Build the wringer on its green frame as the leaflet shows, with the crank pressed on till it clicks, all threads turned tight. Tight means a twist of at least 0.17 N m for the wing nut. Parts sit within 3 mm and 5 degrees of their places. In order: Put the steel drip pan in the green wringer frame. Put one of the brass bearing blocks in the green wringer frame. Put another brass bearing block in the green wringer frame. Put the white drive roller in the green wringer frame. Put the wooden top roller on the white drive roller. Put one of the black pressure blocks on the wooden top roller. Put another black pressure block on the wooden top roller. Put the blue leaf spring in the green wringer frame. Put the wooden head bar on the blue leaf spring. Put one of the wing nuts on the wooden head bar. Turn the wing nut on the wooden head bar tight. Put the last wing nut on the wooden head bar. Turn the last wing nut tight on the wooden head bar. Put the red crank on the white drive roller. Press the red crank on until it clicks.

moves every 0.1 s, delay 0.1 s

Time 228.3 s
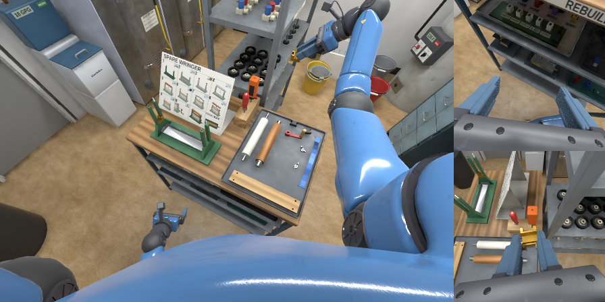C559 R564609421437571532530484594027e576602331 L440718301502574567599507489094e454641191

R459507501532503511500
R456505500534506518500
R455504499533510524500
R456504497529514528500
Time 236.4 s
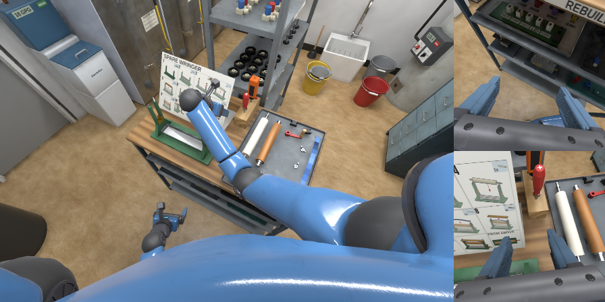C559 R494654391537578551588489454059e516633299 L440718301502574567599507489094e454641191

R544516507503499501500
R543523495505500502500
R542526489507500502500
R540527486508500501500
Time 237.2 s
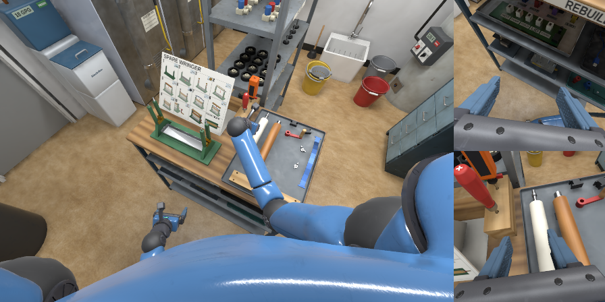C559 R531678387533570563589500454059e541649277 L440718302502574567599507489094e454641191

R515532500
R508524502 L500500500
R504513502
hold
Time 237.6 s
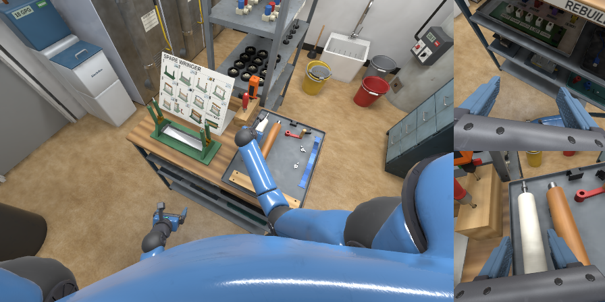C559 R536689387533569564589500454059e543650274 L440718301502574567599507489094e454641191

hold
hold
R500507501
R501516504
R502520505
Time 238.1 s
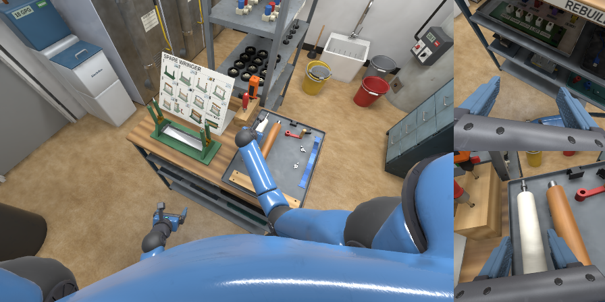C559 R536690388533569564589500454059e543650275 L440718302502574567599507489094e454641191

R503520505500500501500
R502516504
R502510503
R501505502
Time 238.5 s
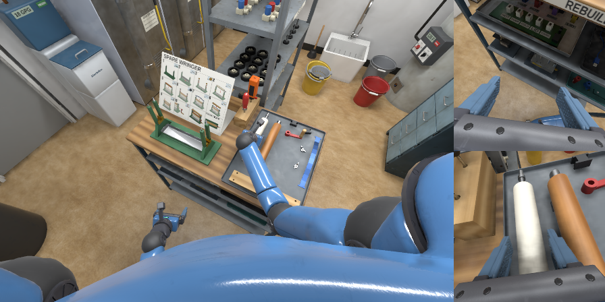C559 R537699390533569564589501454059e543649277 L440718301502574567599507489094e454641191

hold
hold
hold
R500500499499500500460
R500500499499500500460
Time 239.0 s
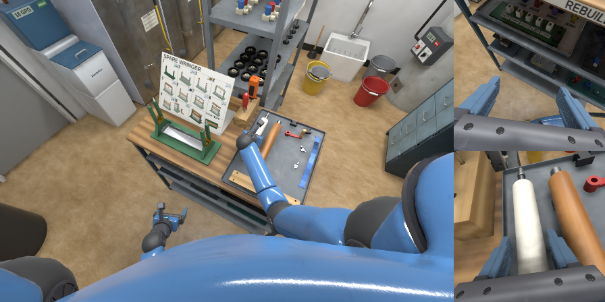C559 R537700390533570564589501454059e543649278 L440718301502574567599507489094e454641191

R500499500500500500460
hold
R500500500500500500460
R500500500500500500490
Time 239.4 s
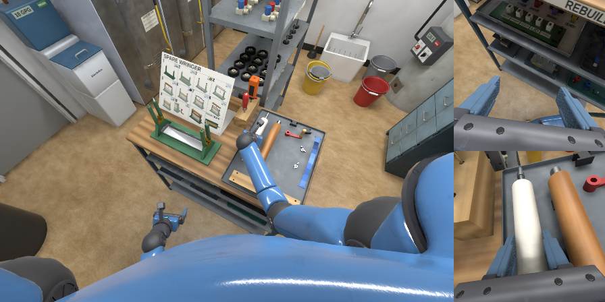C559 R537700390533570564589500454044e543649278 L440718301502574567599507489094e454641191

R500494500500500500490
R500484500500500500490
R500469501501502501500
R500455499502505502500
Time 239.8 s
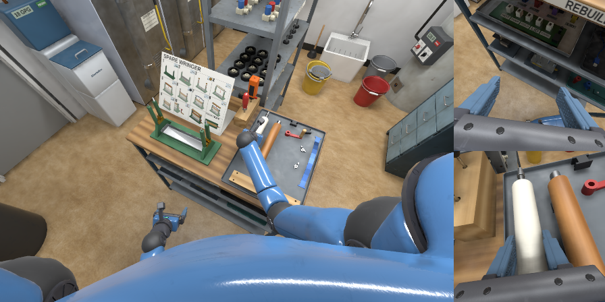C559 R537694390533570563588501453044e543649277 L440718301502574567599507489094e454641190

R502450497504510505500
R507452493507518508500
R514458488509523509500
R521465483511525510500
